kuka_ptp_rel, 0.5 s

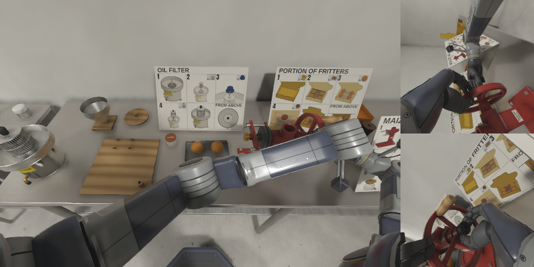R joints 73 48 -48 41 120 -87 -6, 501 -427 987, 15 99 -1, 98 -15 -11, 25, tips 13 26 124, 24 68 125, 6 66 124, -10 41 62, -21 39 56. L joints -50 70 -41 46 11 -59 -22, 442 -393 1055, 68 -1 -73, 1 100 0, 12, tips 16 -33 124, 24 -60 125, 7 -60 124, -10 -43 56, -22 -42 51. Torso joints 621. Base. Head 0 50. Camera 112 -4 1478, 64 0 -77, 0 -100 0

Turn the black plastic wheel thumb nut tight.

R: PTP_REL {A1 1.78, A2 2.50, A3 -3.60, A4 3.99, A5 -5.04, A6 1.19, A7 13.27}
R: GRIP(10.3)
R: SET_thumb({thumb_x 0.9, thumb_y -0.4, thumb_z -0.1})
R: SET_ring({ring_x 0.3, ring_y 0.9, ring_z -3.1})
R: SET_little({little_x 0.3, little_y 0.6, little_z -3.0})
L: PTP_REL {A1 0.02, A2 0.02, A3 0.02, A4 -0.07, A5 0.05, A6 0.05, A7 -0.05}
L: GRIP(0.0)
